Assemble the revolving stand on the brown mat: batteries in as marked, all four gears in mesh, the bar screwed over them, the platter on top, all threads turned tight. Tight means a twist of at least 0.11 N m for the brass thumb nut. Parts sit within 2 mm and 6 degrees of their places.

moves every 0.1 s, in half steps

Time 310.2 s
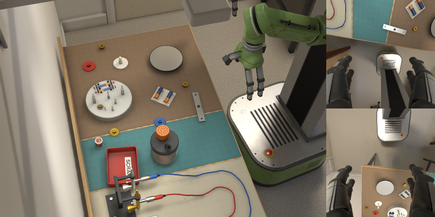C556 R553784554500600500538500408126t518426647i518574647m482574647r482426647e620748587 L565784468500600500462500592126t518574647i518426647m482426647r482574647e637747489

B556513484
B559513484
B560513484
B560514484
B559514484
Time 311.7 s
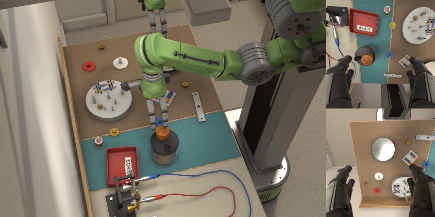C556 R496784529500600500526500403126t518426647i518574647m482574647r482426647e565748553 L497784442500600500474500597126t518574647i518426647m482426647r482574647e569747453

hold
hold
hold
hold
hold
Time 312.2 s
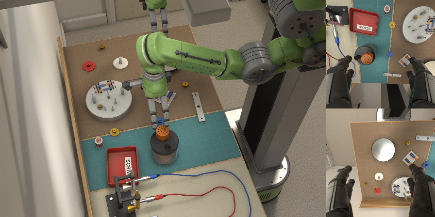C556 R497784530500600500526500403126t518426647i518574647m482574647r482426647e565748553 L498784442500600500474500596126t518574647i518426647m482426647r482574647e569747453

hold
hold
hold
hold
hold
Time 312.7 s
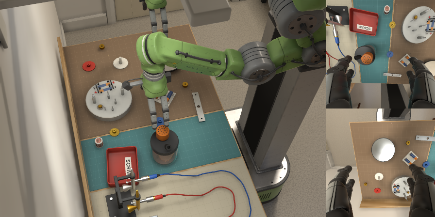C556 R497784530500600500526500403126t518426647i518574647m482574647r482426647e565748553 L498784442500600500474500596126t518574647i518426647m482426647r482574647e569747453

hold
hold
hold
hold
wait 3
R501512486500502500500t500504500i500496500m500496500r500504500 L495492485
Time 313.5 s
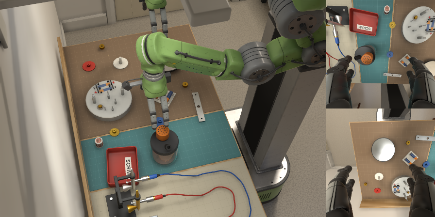C556 R497784530500600500526500403126t518426647i518574647m482574647r482426647e565748553 L498784442500600500474500596126t518574647i518426647m482426647r482574647e569747453

R502526467500508500500t500510500i500490500m500490500r500510500 L488484465500496500500
R502542445500522500500t500512500i500489500m500489500r500512500 L481472439500486500500
R502556428500536500500t500510500i500489500m500489500r500511500e475546492 L474462417500478500500
R502564417499544502500t500507500i500489500m500489500r500511500 L475456400500470500500
R504568413497546501500t500505500i500489500m500489500r500511500e474542484 L482454388499464502500
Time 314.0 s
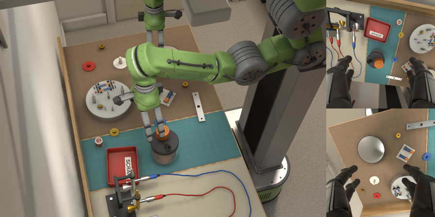C556 R497796514500600501502501400102t518440647i518559647m482559647r482441647e559758551 L492776424501600501459500591126t518574647i518426647m482426647r482574647e560740447

R504568412497548501500t500505500i500489500m500489500r500511500 L497458381499462502500
R506568412497550501500t500506500i500489500m500489500r500511500 L517466378497462501500
R505568420497546501500t500507500i500489500m500489500r500511500 L541478383497462501500
R504568435497540501500t500508500i500489500m500489500r500510500 L560488390498462499500
R503558460497526503500t500509500i500496500m500496500r500504500 L569496407498468499500
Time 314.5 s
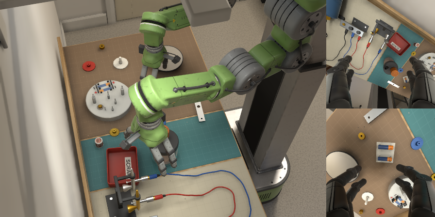C556 R497814494500600502464502407079t518449647i518544647m482544647r482456647e552769543 L496769395500600501432499574126t518574647i518426647m482426647r482574647e556733434

R501544486495512502500t500509500i500496500m500496500r500504500 L566496425497474501500
R503522499496504500500t500509500 L550498449498486499500
Rt500501500i500492499m500492499r500508499 L534498468498494499500
Rt500512498i500477495m500477495r500523495 L517498485
Rt500502499i500497499m500497499r500503499
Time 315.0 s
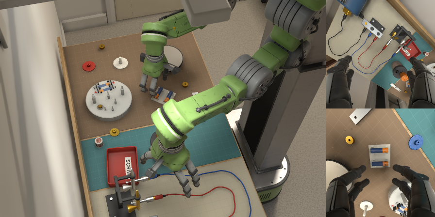C556 R497821490500600500456500410055t518461647i518532646m482532646r482468646e552772543 L509769378500600501421499562126t518574647i518426647m482426647r482574647e560733429

Rt500501500i500506501m500506501r500494501
hold
hold
L503498503
hold
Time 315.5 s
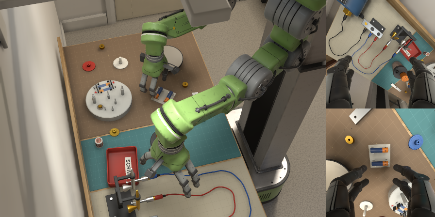C556 R497822490500600500456500410060t518462647i518537647m482537647r482463647e552772543 L509769378500600500421500562126t518574647i518426647m482426647r482574647e560733430

R502498505
hold
hold
hold
R499514502500498500500
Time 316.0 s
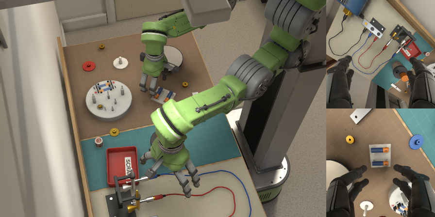C556 R497822490500600500456500410060t518462647i518537647m482537647r482463647e552772543 L509769378500600500421500562126t518574647i518426647m482426647r482574647e560733430

R497526503500496500500
R499534504500496500500
R499534502
R501528503500498500500
R502518501
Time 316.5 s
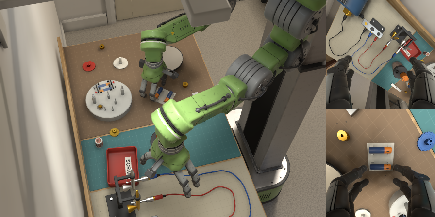C556 R497830490500600500459500409060t518462647i518538647m482538647r482462647e552774544 L509769378500600500421500562126t518574647i518426647m482426647r482574647e560733430

R501508503
R501502503
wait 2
Rt500506500i500494500m500494500r500506500
Rt500511500i500489500m500489500r500511500
Rt500512500i500488500m500488500r500512500
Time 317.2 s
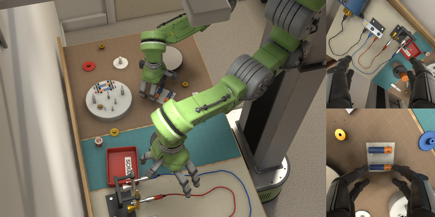C556 R496831490500600500459500409051t518467647i518533647m482533647r482467647e552774544 L509769378500600500421500562126t518574647i518426647m482426647r482574647e560733430

hold
Rt500504498i500494498m500496498r500504498
Rt500508497i500487496m500492497r500508497
Rt500511496i500482494m500488495r500512495
Ri500483495m500490497r500510497
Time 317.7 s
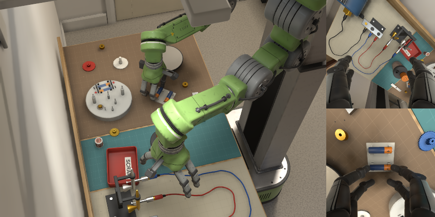C556 R496831490500600500459500409045t518470646i518530647m482522645r482478645e552774544 L509769378500600500421500562126t518574647i518426647m482426647r482574647e560733430

Rt500514497i500480495m500491498r500509498
Ri500481495
Rm500497500r500503500
hold
hold
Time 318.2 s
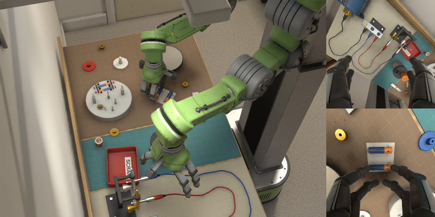C556 R496831490500600500459500409044t518470647i518530646m482511642r482489642e552774544 L509769378500600500421500562126t518574647i518426647m482426647r482574647e560733430

R502486501
R502470501
R501446503
R495428502500504500500
R473422502500520500500
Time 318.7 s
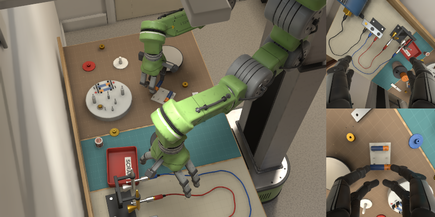C556 R496820490500600500458500409044t518470647i518530646m482511642r482489642e551772543 L509769378500600500421500562126t518574647i518426647m482426647r482574647e560733430

R449426504500536500500
R422452506500548500500
R407478507501552498500e435478464
R401492506500554500500e431478467
R400496508501554503500
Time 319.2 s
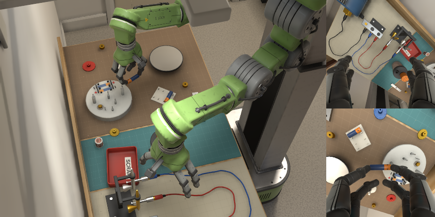C556 R475810491501600500424500435044t518470647i518530646m482511642r482489642e536766535 L509769378500600500421500562126t518574647i518426647m482426647r482574647e560733430

R400498508501550503500
R405502508499546502500
R427526506499530502500
R451548505499512502500
R477548504
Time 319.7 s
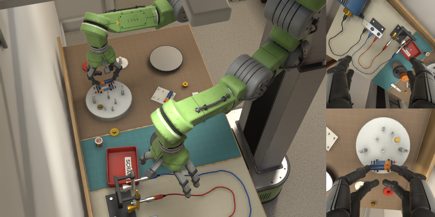C556 R452817493501600501407501464044t518470647i518530646m482511642r482489642e520762529 L509769378500600500421500562126t518574647i518426647m482426647r482574647e560733430

R495536502
R504520501
hold
hold
R501500503
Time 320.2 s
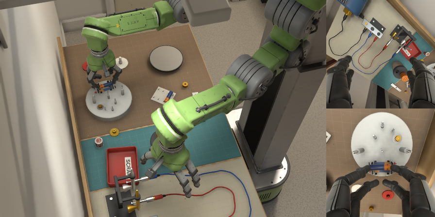C556 R452820493500600500407500463044t518470647i518530646m482511642r482489642e520764529 L509769378500600500421500562126t518574647i518426647m482426647r482574647e560733430

hold
R499502502
R497504503
R499506504
R501508503
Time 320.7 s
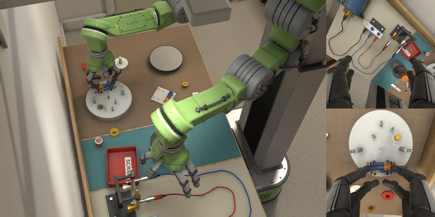C556 R452821493500600500407500463044t518470647i518530646m482511642r482489642e520764529 L509769378500600500421500562126t518574647i518426647m482426647r482574647e560733430

R502508501
R501508503
R501506503
R501506503
R502504501
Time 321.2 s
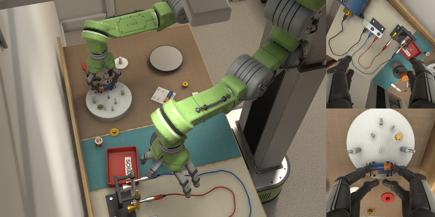C556 R451824493500600500407500463043t518470647i518530646m482511642r482489642e520764530 L509769378500600500421500562126t518574647i518426647m482426647r482574647e560733430

hold
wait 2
R502502501500500500500t500507498i500490498
Rt500501500i500500501
Rt500499500i500501500m500501500r500499500
Rt500499500i500502500m500502500r500498500
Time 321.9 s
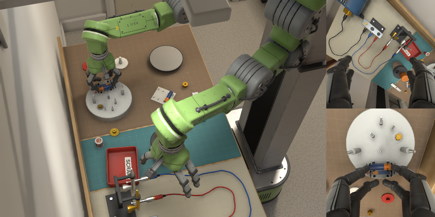C556 R451824493500600500407500463047t518469647i518531647m482512642r482488642e520765530 L509769378500600500421500562126t518574647i518426647m482426647r482574647e560733430

R501500503t500498499i500502499m500503500r500497500
Rt500498500i500503500m500504501r500496501
Rt500493500i500509500m500516503r500484503
Rt500495500i500507500m500519503r500481503
Rt500498500i500503500m500517503r500483503
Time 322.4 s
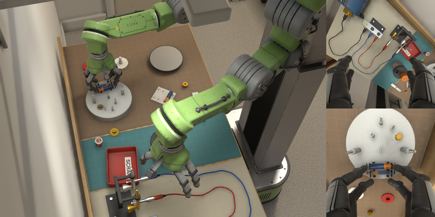C556 R451824493500600500407500463060t518462647i518538646m482527645r482473645e520765530 L509769378500600500421500562126t518574647i518426647m482426647r482574647e560733430

Ri500499500m500511501r500489501
Ri500497500m500506501r500494501
Rt500501500
hold
hold
R501484503t500498500i500502500m500503500r500497500
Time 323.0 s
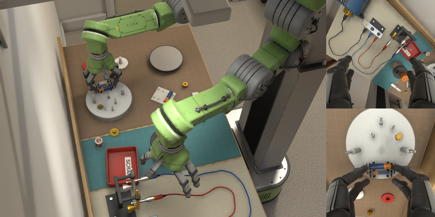C556 R451824493500600500407500463056t518464647i518536646m482535647r482465647e520764530 L509769378500600500421500562126t518574647i518426647m482426647r482574647e560733430

R504468501
R508448501m500502500
R517438500500498500500r500499500
R551452496502488501500
R585476490504476501500
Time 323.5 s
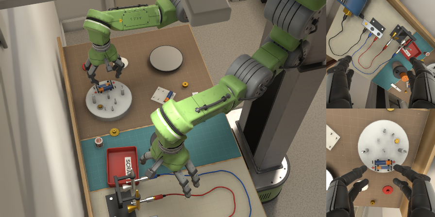C556 R456812493499600500408499460060t518462647i518538646m482538647r482462646e523764530 L509769378500600500421500562126t518574647i518426647m482426647r482574647e560733430

R605492489504464501500
R608496488506456500500
R608500488506452500500
R608502488506452502500
R608506488505452504500
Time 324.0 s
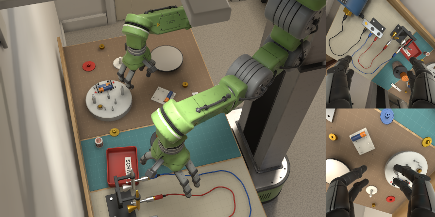C556 R484811489495600503431499428060t518462647i518538646m482538647r482462646e543768536 L509769378500600501421500562126t518574647i518426647m482426647r482574647e560733430

R605512489505454504500
R592528491504460501500
R573546494502468501500
R542548497500482500500
R515538499
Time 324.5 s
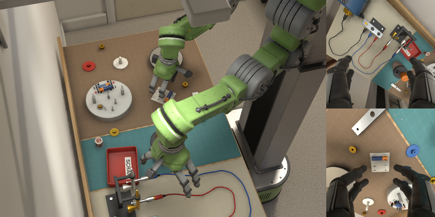C556 R504818486490599504456499410060t518462647i518538646m482538647r482462646e555773545 L509769378500600500421500562126t518574647i518426647m482426647r482574647e560733430

R504520501
hold
hold
hold
R504512501500498500500
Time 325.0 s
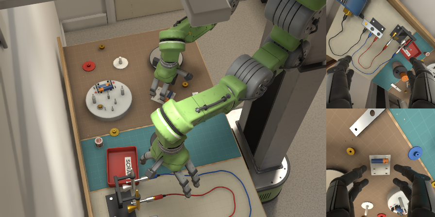C556 R505822486491599504457499410060t518462647i518538646m482538647r482462646e555773545 L509769378500600500421500562126t518574647i518426647m482426647r482574647e560733430

R504526501
R504532501500498500500
R504530501
R504526501
R501518503
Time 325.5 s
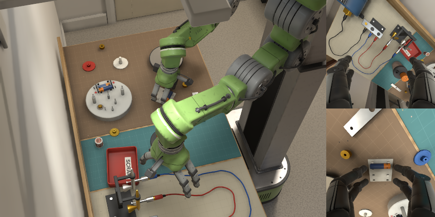C556 R506830486491599504458500409060t518462647i518538646m482538647r482462646e556775546 L509769378500600500421500562126t518574647i518426647m482426647r482574647e560733430

R501508503
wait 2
R501500503
Rt500503500i500497500m500497500r500503500
Rt500508500i500492500m500492500r500508500
Rt500512500i500488500m500488500r500512500
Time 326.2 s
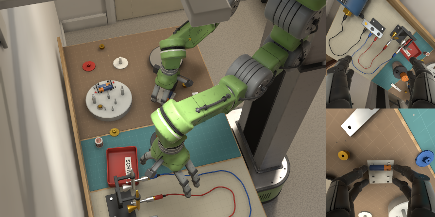C556 R506831486491600504458500409055t518465647i518535646m482535647r482464647e556775546 L509769378500600500421500562126t518574647i518426647m482426647r482574647e560733430

Rt500512500i500488500m500488500r500512500
Rt500501500i500498500m500498500r500502500
Rt500504498i500492498m500496498r500504498
Rt500509497i500485496m500491497r500509497
Rt500512496i500483495m500488496r500512496
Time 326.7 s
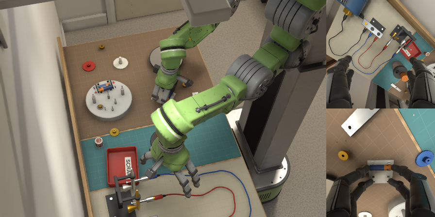C556 R506831486491600504458500409045t518470647i518531646m482524645r482476645e556775546 L509769378500600500421500562126t518574647i518426647m482426647r482574647e560733430

Rt500514497i500481496m500488497r500512497
Rt500515497i500481496m500492498r500508498
Rt500514497
Rr500502500
hold
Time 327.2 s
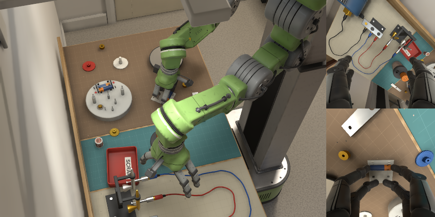C556 R506831486491600504458499409044t518471647i518530646m482512642r482488642e556775546 L509769378500600500421500562126t518574647i518426647m482426647r482574647e560733430

R502498501
R502484501
R499466502
R490440503500494500500
R479424505502482501500
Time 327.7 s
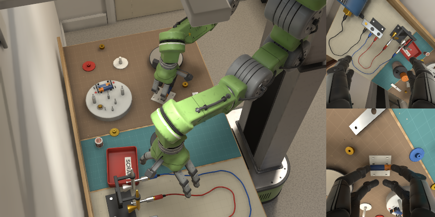C556 R504821486490599503462499408044t518471647i518531647m482512642r482488642e556774546 L509769378500600500421500562126t518574647i518426647m482426647r482574647e560733430

R462430504502452501500
R447446505500422500500
R438464506500404500500
R434478509500400500500
R432488508502400501500
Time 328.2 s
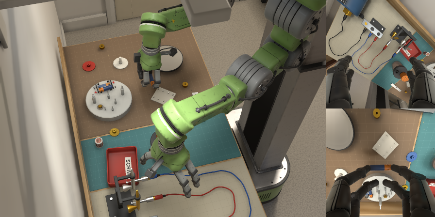C556 R489811487491600496537499407044t518471647i518531647m482512642r482488642e550768541 L509769378500600500421500562126t518574647i518426647m482426647r482574647e560733430

R432492508501400503500
R431496507499400502500
R431498507499400502500
R431498505499400502500
R431498505499400502500
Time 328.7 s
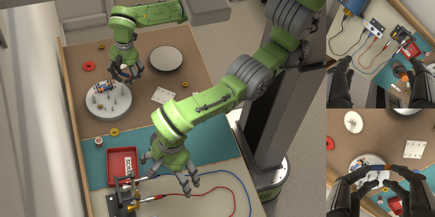C556 R470810488498600490597499475044t518471647i518531647m482512642r482488642e537763536 L509769378500600500421500562126t518574647i518426647m482426647r482574647e560733430

R429496507499400502500
R428500508499406502500
R435520507499432502500e441466481
R444540506499464502500e452478486
R468546505499486504500
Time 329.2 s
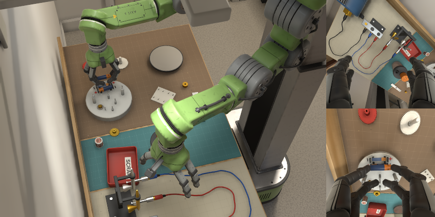C556 R452816490505599491593499536044t518471647i518531647m482512642r482488642e520754531 L509769378500600500421500562126t518574647i518426647m482426647r482574647e560733430

R492540503499496504500
R503522503
R504506501
hold
hold
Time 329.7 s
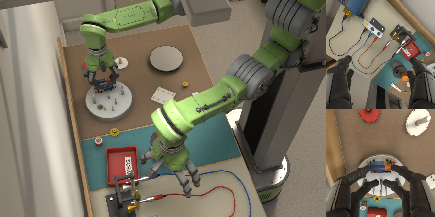C556 R452820490503599490593500536044t518471647i518531647m482512642r482488642e519756531 L509769378500600500421500562126t518574647i518426647m482426647r482574647e560733430

hold
R501504503
R502508505
R502508505
R501508503
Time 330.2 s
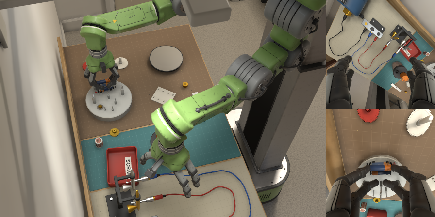C556 R452822490503599490593500536044t518471647i518531647m482512642r482488642e520756531 L509769378500600500421500562126t518574647i518426647m482426647r482574647e560733430

R502510501
R502510501
hold
hold
R501500503500500500500t500509498i500485496
Rt500503499i500495499
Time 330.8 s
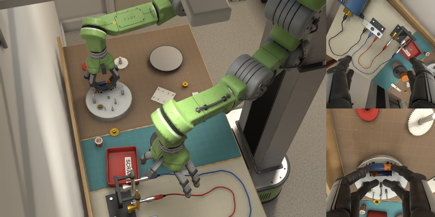C556 R452824490504599491593500536044t518471647i518531647m482512642r482488642e519757531 L509769378500600500421500562126t518574647i518426647m482426647r482574647e560733430

Rt500499500i500501500m500501500r500499500
Rt500499500m500502500r500498500
Rt500499500i500502500m500503500r500497500
Rt500498500i500503500m500503500r500497500
Rt500495499i500506500m500509501r500491501
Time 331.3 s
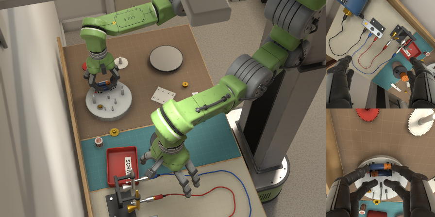C556 R452824490504599491593500536050t518468647i518533647m482515642r482485642e519757531 L509769378500600500421500562126t518574647i518426647m482426647r482574647e560733430

Rt500491500i500509500m500518503r500482503
Rt500494500i500505500m500518504r500482503
Rt500499500i500501500m500514503r500486503
Rt500503500i500497500
Rm500504501
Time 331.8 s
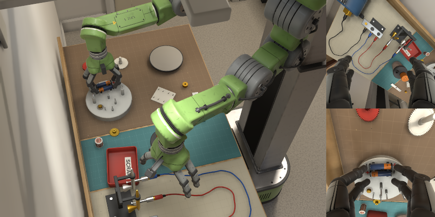C556 R452824490504599491593500536059t518463646i518538647m482534646r482466646e519757531 L509769378500600500421500562126t518574647i518426647m482426647r482574647e560733430

Rr500498500
hold
Ri500499500
Rt500503500i500497500m500497500r500503500
R501486503t500508500i500492500m500491500r500509500
R502472501t500512500i500488500m500488500r500512500
R503454499t500511500i500488500m500489500r500512500
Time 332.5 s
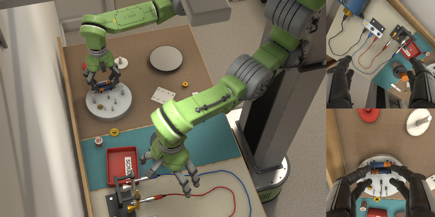C556 R452821490503599490593500536043t518471647i518530647m482529647r482471647e519756531 L509769378500600500421500562126t518574647i518426647m482426647r482574647e560733430

R505444491t500503499i500495499m500495499r500504499
R515454463502492501500t500507498i500490497m500489497r500510497
R525472430504482500500t500501500i500499500m500499500r500500501
R532486412504472500500t500504500i500494499m500494499r500505499
R532494407506466502500t500499501i500501501m500503501r500498501
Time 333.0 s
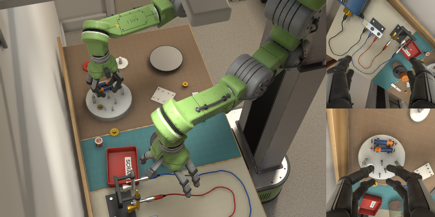C556 R457811474504600494586500550025t518479646i518520646m482519646r482480646e519751524 L509769378500600500421500562126t518574647i518426647m482426647r482574647e560733430

R533498405505462504500t500502499i500497499m500497499r500504499
R534498408502462505500t500499501i500502501m500503501r500498501
R534498408502462505500
R532504414502462505500
R524526434502468505500
